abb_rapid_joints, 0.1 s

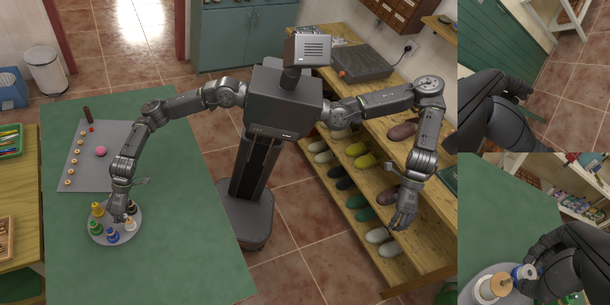R joints 12 62 -5 92 59 -63 6, 519 -476 132, -1 0 -100, 100 -2 -1, 15, tips 13 25 104, 20 53 105, 5 52 106, -9 35 50, -18 34 45. L joints 32 122 -31 126 101 -43 23, 394 410 333, 0 0 -100, -100 0 0, 81, tips 13 10 103, 18 -89 104, 3 -90 105, -11 -90 102, -24 -88 86. Torso joints 815. Base. Camera 920 -145 1156, -61 -1 -79, -18 98 12
T_ROB_R: MoveAbsJ [12.5,61.6,-4.6,91.6,58.6,-62.7,5.6], vmax, fine, tool0;
T_ROB_R: g_MoveTo 15.4;
T_ROB_R: Set_thumb [12.8,24.6,104.4];
T_ROB_R: Set_index [19.9,53.0,104.7];
T_ROB_R: Set_middle [4.8,52.2,105.7];
T_ROB_R: Set_ring [-8.8,34.6,50.0];
T_ROB_R: Set_little [-18.2,34.2,45.3];
T_ROB_L: MoveAbsJ [31.9,122.5,-31.2,126.0,101.1,-43.3,23.3], vmax, fine, tool0;
T_ROB_L: g_MoveTo 80.6;
T_ROB_L: Set_thumb [12.6,10.4,103.3];
T_ROB_L: Set_index [17.7,-89.1,104.2];
T_ROB_L: Set_middle [3.3,-89.5,105.2];
T_ROB_L: Set_ring [-10.6,-90.1,102.1];
T_ROB_L: Set_little [-23.7,-87.9,85.7];
Set_torso [815.2];
Set_base [0.0,0.0,0.0];

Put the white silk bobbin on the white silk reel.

T_ROB_R: MoveAbsJ [12.6,61.1,-4.8,91.3,58.3,-62.2,5.3], vmax, fine, tool0;
T_ROB_R: g_MoveTo 0.9;
T_ROB_R: Set_thumb [12.8,31.4,102.7];
T_ROB_R: Set_index [19.6,50.6,104.0];
T_ROB_R: Set_middle [4.7,47.6,103.9];
T_ROB_R: Set_ring [-8.9,34.7,49.8];
T_ROB_R: Set_little [-17.8,34.2,45.2];
T_ROB_L: MoveAbsJ [31.8,122.4,-31.2,126.0,101.1,-43.3,23.3], vmax, fine, tool0;
